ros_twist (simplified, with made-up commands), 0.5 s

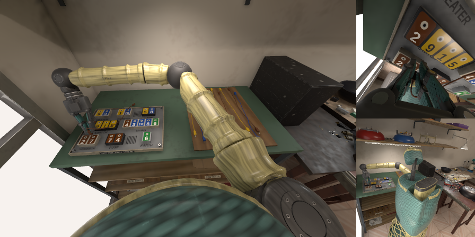R 622 226 82, -50 -1 -87, 3 -100 0, 11. Base. Head -22 46. Camera 125 -31 527, 64 -26 -72, -38 -93 0

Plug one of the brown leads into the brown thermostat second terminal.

twist: {linear: {x: -0.001, y: 0.001, z: -0.030}, angular: {x: 0.00, y: 0.00, z: 0.00}}
gripper: {position: 0.001}
cmd_vel: {linear: {x: 0.000, y: 0.000}, angular: {z: 0.000}}
head: {pan: 0.00, tilt: 0.00}
